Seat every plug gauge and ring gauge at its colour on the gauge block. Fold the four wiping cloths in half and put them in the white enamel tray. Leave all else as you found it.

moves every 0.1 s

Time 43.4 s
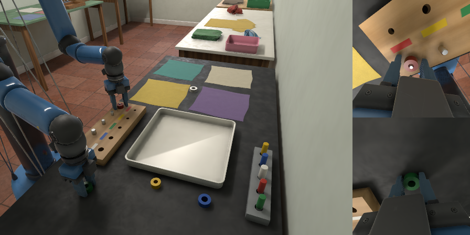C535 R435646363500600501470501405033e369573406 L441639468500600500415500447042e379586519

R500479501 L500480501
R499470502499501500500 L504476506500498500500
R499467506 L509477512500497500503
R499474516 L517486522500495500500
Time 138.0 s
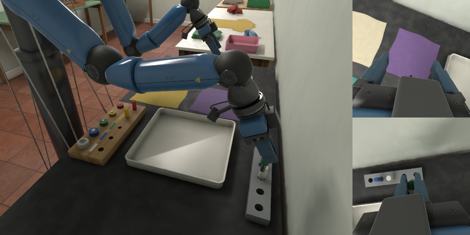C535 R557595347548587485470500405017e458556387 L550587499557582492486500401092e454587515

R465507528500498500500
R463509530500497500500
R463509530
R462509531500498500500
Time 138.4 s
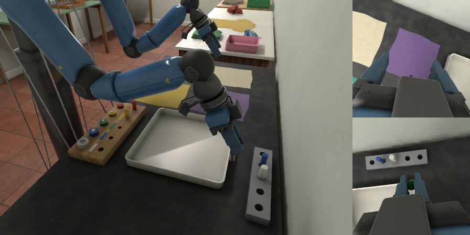C535 R540599360549586486473500404017e444572396 L550587499557582492486500401092e454587515

R462509531500498500500
R463509530500498500500
R463509530501497501500
R463509530
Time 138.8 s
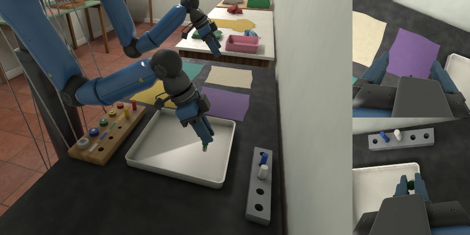C535 R524603373549587488476500403017e428583404 L550587499557582492486500401092e454587515

R462509531500498500500
R462509531500498500500
R462509531500498500500
R462509530500497500500
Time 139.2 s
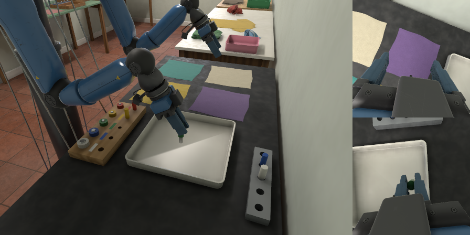C535 R507607387550586489479500402017e411590412 L550587499557582492486500401092e454587515

R463509530
R463509530500498500500
R463509530500498500500
R463509530500497501500
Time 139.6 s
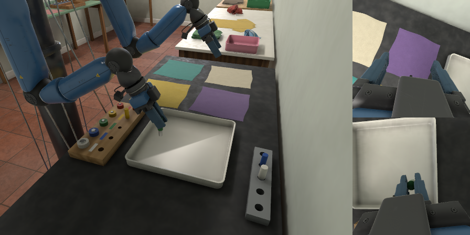C535 R490611400550586491482499402017e391592418 L550587499557582492486500401092e454587515

R463509530
R463509530501498500500
R463509530501498500500
R463509530500497500500
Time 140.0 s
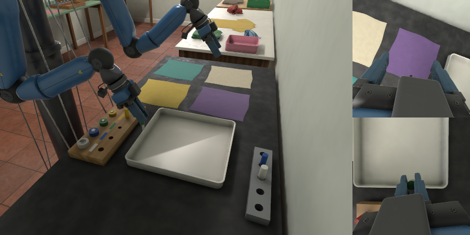C535 R474615413550586492485500401017e371589418 L550587499557582492486500401092e454587515

R463509530
R462509530501498500500
R462510530501498500500
R467514525500498500500
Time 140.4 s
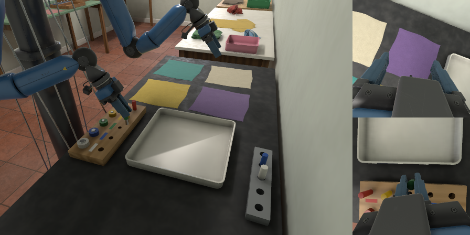C535 R457619426550586494488500401017e354583406 L549587499557582492486500401092e454587515

R475517518
R482517512
R487514508
R493507504
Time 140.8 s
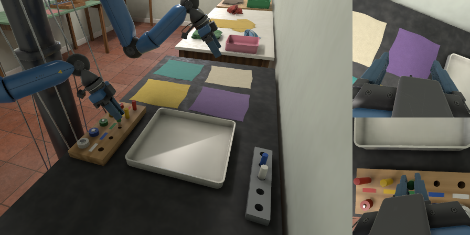C535 R450626431550586494489500401017e352579394 L550587499557582492486500401092e454587515

R498502501
R500500500
hold
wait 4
R500500500
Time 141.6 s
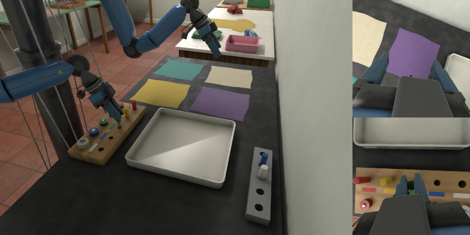C535 R450626431550586494489500401017e352579393 L550587499557582492486500401092e454587515

R500501500
R500502500
R500502500
R500502500
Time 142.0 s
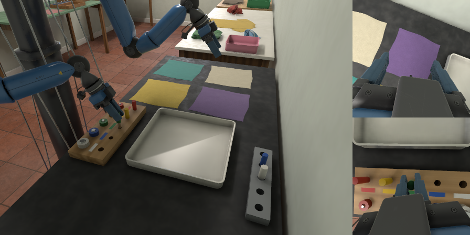C535 R450627431550586494489500401017e352579393 L550587499557582492486500401092e454587515

hold
R500501500
R500502500
R500502500
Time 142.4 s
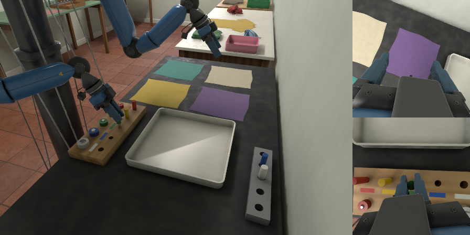C535 R450628431550586494489500401017e351579393 L550587499557582492486500401092e454587515

R500502500
R500502500
R500502500
R499503500
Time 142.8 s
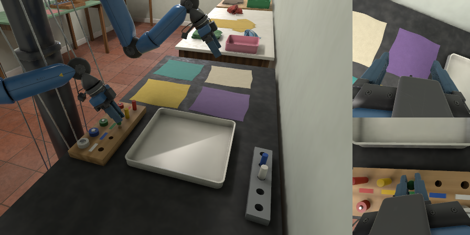C535 R450629431550586494489500401017e351579394 L550587499557582492486500401092e454587515

R499504501
R500504501
R501505500
R500505500
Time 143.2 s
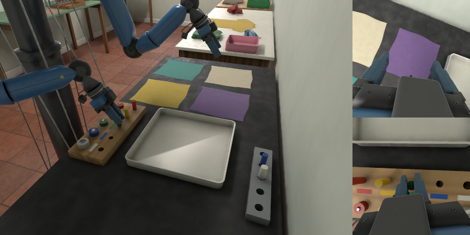C535 R450632431550586494489500401017e352579393 L550587499557582492486500401092e454587515

R499504500
R500503500
R500503500
R500502500
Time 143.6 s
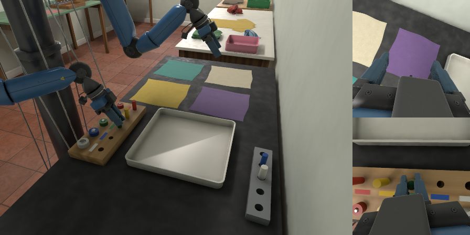C535 R450633431550586494489500401017e352579393 L550587499557582492486500401092e454587515

hold
hold
R500501500500500500517
hold
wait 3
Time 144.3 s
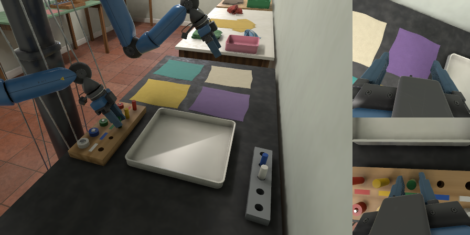C535 R450633431550586494489500401034e352579393 L550587499557582492486500401092e454587515

hold
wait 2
R499489500
R499478499
R505472496
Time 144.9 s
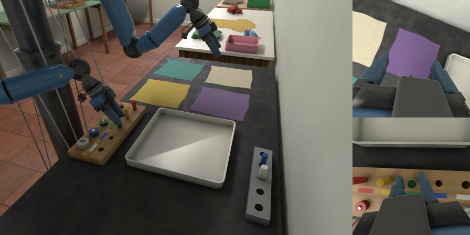C535 R450629431550586494489500401034e351579393 L550587499557582492486500401092e454587515

R514471492
R525476486
R534482481
R539485479500500500500
